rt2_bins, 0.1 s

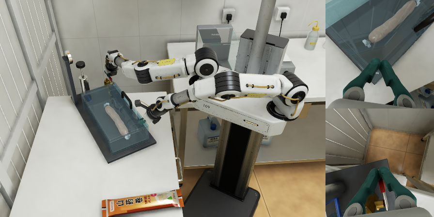R 2 -785 109, -23 -44 -87, -88 48 -1, 0. L 261 -380 140, 5 -61 -79, -100 -9 0, 0. Camera 1132 260 1154, -65 -39 -66, -52 86 0

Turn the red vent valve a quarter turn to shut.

0 129 129 131 128 128 128 255 127 128 131 128 128 128 255
